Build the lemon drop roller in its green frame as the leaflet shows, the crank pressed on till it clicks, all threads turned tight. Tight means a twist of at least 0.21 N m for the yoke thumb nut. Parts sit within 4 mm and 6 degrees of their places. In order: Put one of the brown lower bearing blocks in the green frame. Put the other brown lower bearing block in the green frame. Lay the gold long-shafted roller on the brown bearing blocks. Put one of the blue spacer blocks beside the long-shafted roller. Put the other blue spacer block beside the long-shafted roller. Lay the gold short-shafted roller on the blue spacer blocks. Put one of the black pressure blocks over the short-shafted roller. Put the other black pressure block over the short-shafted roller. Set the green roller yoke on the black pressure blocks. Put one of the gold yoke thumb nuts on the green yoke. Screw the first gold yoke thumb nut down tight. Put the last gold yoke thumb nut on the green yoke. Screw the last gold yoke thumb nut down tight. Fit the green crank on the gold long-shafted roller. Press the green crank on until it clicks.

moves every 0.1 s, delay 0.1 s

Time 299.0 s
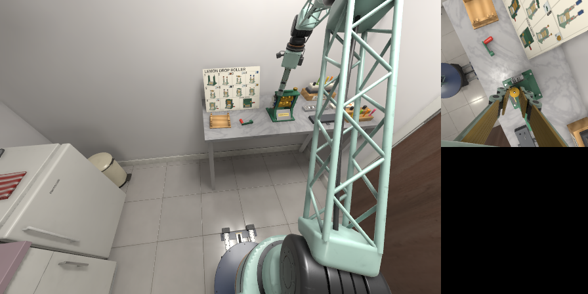C550 R597632484500600500555500584027e577502378

R501500500500541500500
R500500500500541500500
R500500500500541500500
R500500500500541500500
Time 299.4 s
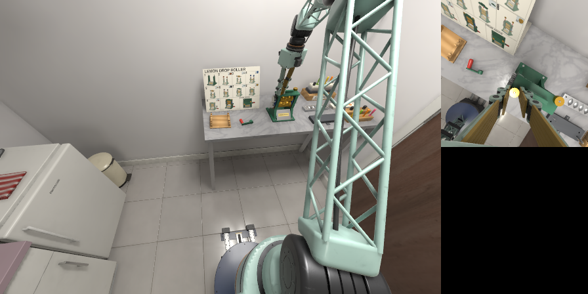C550 R597632485500600500593500536027e577502378

R500500500500541500500
R500500500500541500500
R500500499500541500500
R500500498500542500500
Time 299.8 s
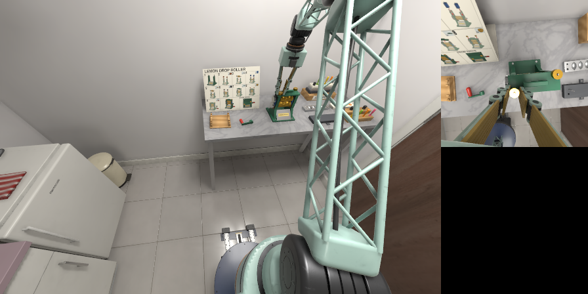C550 R598632485500600500598500482027e577502378

R500500499500541500500
R500500499499541500500
R499500499499540500500
R499500499500541500500
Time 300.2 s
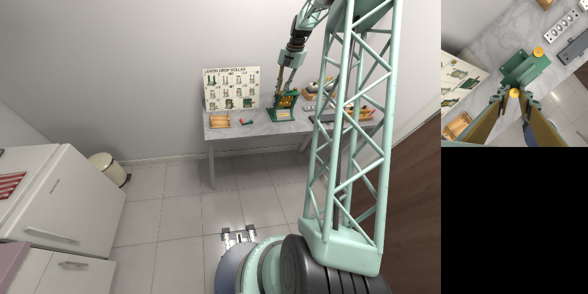C550 R598632485500600500564500423026e577502378

R499500499500541500500
R499500500500541500500
R499500500500541501500
R499500500500540501500
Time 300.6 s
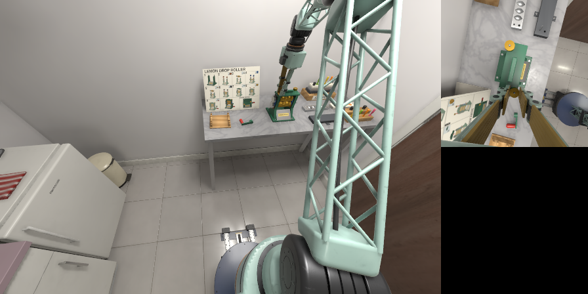C550 R598632485501600500514500401026e576502378

R499500500500540501500
R499500500500541500500
R499500501500541500500
R499500501500541500500
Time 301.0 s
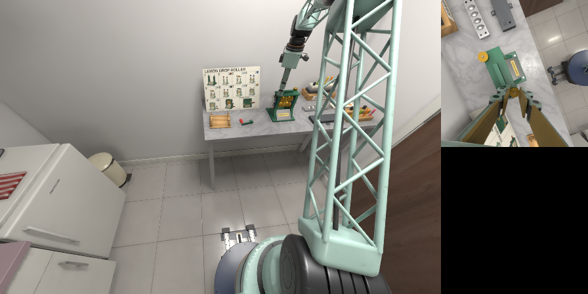C550 R598632484501600499448500414027e577502378

R500500500501542501500
R500500500501541501500
R501500500500531500500
R500500500500515500500
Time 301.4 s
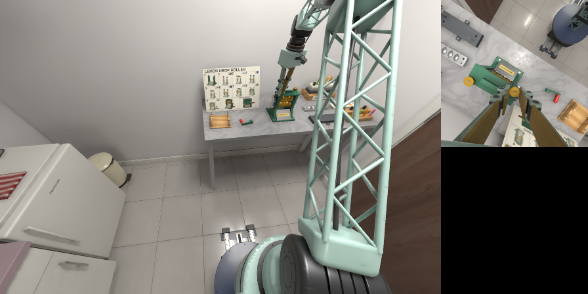C550 R597632485500600500410500456026e577502378

hold
hold
R500500500500500500510
R500500500500500500507
hold
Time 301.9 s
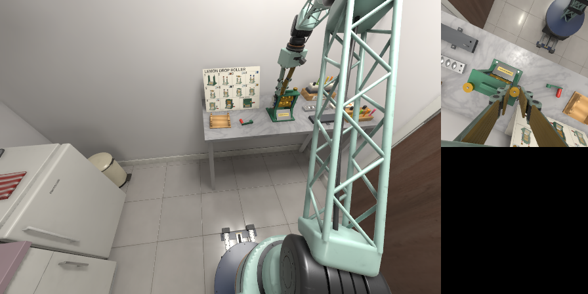C550 R597632485500600500408500460027e577502378

hold
R500499500
R500493500
R500488500500497500500
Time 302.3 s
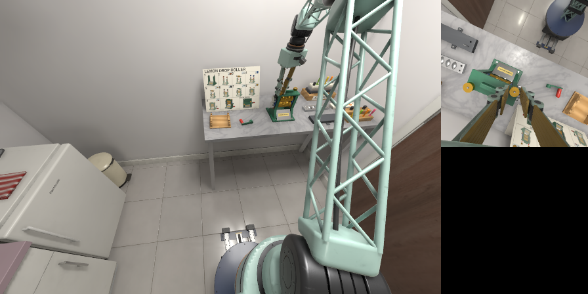C550 R597631484500600500409500460034e577501377

R500490500500483500500
R500496500500467500500
R500499500500460500500
R500499499500459500500
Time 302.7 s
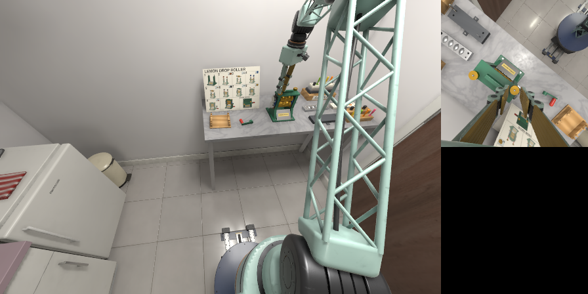C550 R597629485500600500432500426033e577500377

R500500499500459500500
R500500500500459500500
R500500500500459500500
R500500500500459500500
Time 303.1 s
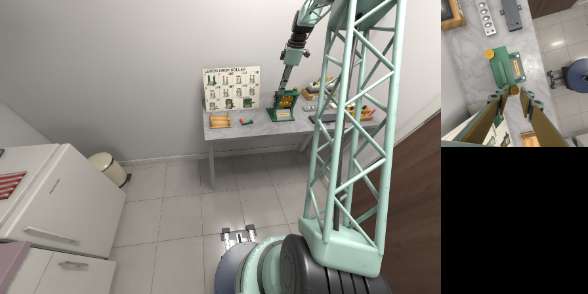C550 R597628484500600500488500401034e577500377

R500500500500460499500
R500500500500460499500
R500500500500459500500
R501500500500459500500
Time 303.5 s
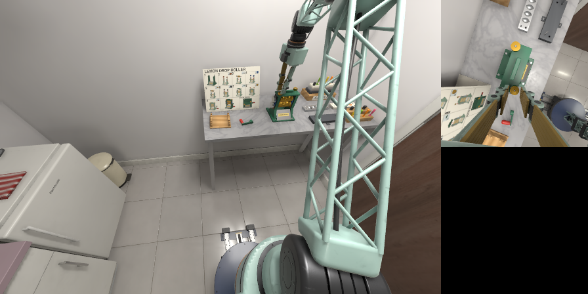C550 R597628484500600500548500412033e577500377

R500500500500459500500
R499500500500459500500
R500500500499459500500
R500500500499460500500
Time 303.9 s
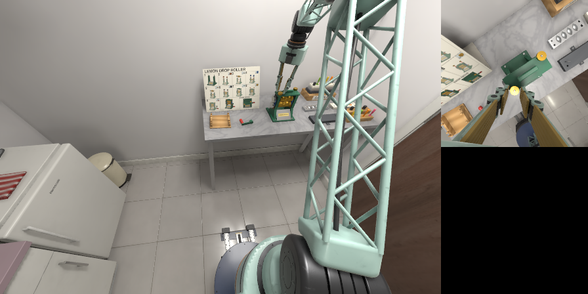C550 R598628484500600500590500457034e577500377

R500500500500460500500
R500500500501459500500
R500500500500459500500
R500500500500460500500
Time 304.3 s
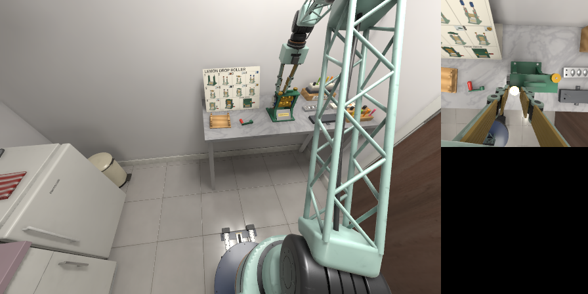C549 R598628485500600500598500517033e577500377

R500501500500459500500
R500500500500459500500
R500500500500459500500
R500500500500459500500
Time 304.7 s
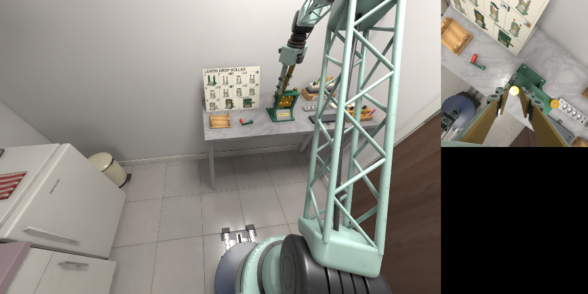C550 R597629484500600500570500572034e577500377

R500499500500459500500
R500500500500460500500
R500500500500460500500
R500500500500459500500
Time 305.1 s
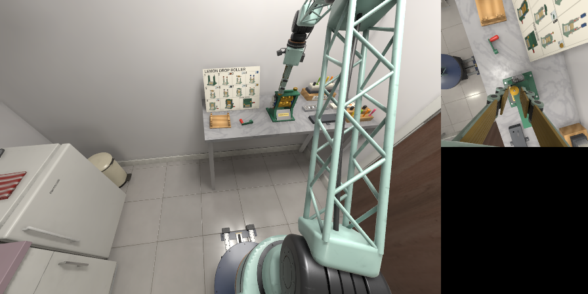C550 R597628484500600500515500599034e577500377

R500500500500459500500
R500500500500459500500
R500500500500459500500
R500500500500459500500
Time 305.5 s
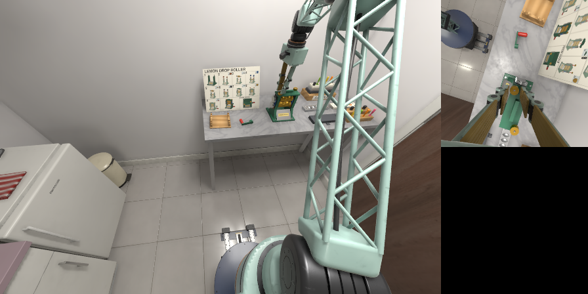C550 R598628485500600500454500589033e577501377

R500501500500460500500
R500501500500460500500
R500502500500462500500
R500508500500476500500
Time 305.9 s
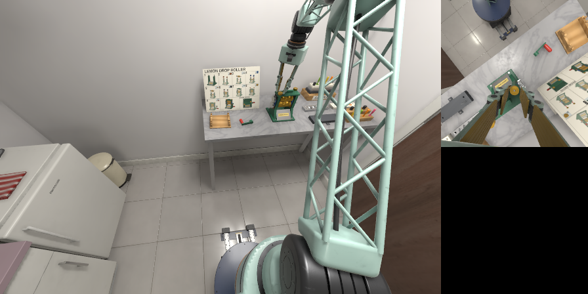C550 R598629485500600500415500553033e577501377

R500513500
R500510500
hold
hold
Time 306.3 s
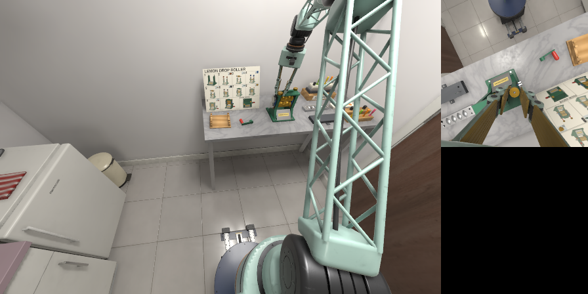C550 R597633484500600500409500541033e577502378

hold
R500501500500500500480
R500500500
hold
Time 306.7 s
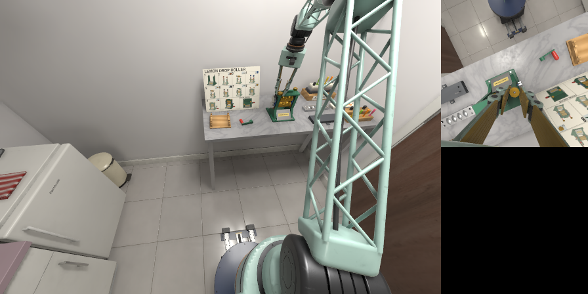C550 R597632484500600500409500541027e577502378

hold
R500500501500503500500
R500500501500517500500
R500500501500532500500
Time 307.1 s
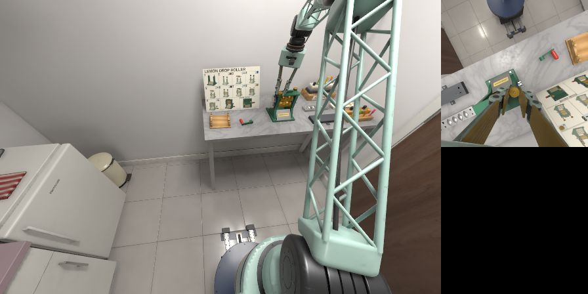C550 R597632484500600500414500550027e577502378

R500500500501538500500
R500500500501540500500
R500500501500540500500
R500500501500540501500
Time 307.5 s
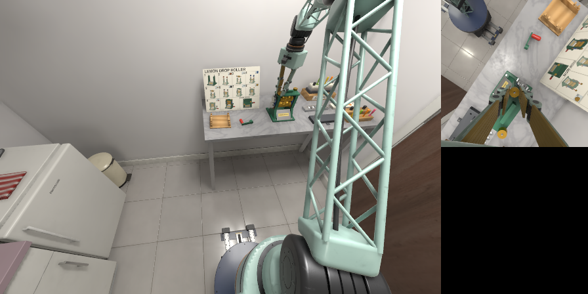C550 R597633484500600500456500590027e577502378

R500500500500540500500
R500500500500539500500
R500500500500539500500
R500500500500540500500
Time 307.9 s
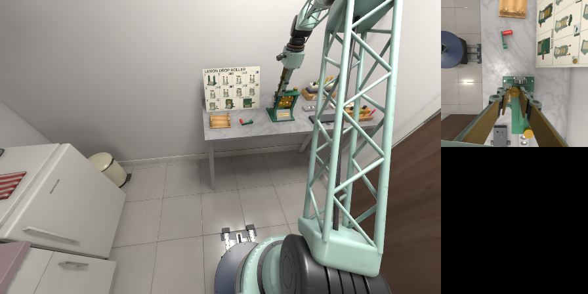C550 R597633484500600500515500599027e577502378

R500500500500540500500
R500500500500539500500
R501500500500540500500
R501500500500540500500
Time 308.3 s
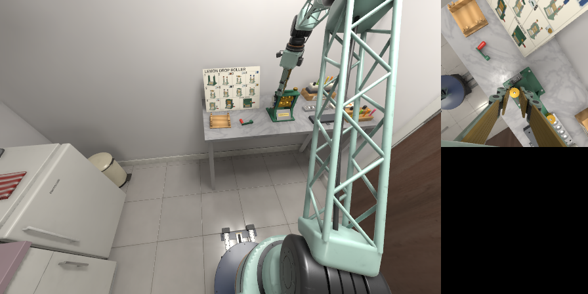C550 R597633485500600500569500573027e577502378

R501500500500540500500
R500500500500539500500
R501500499500540500500
R500500499500540500500
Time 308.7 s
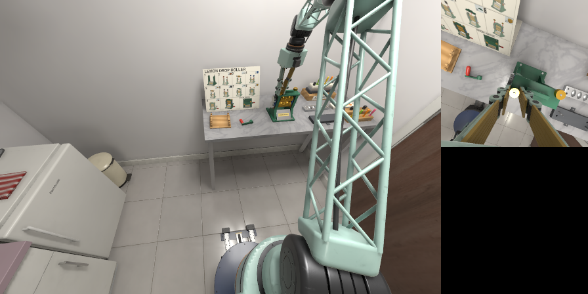C550 R597633485500600500598500521027e577502378

R500500499500540500500
R500500499500540500500
R500500498500542500500
R500500498499541500500
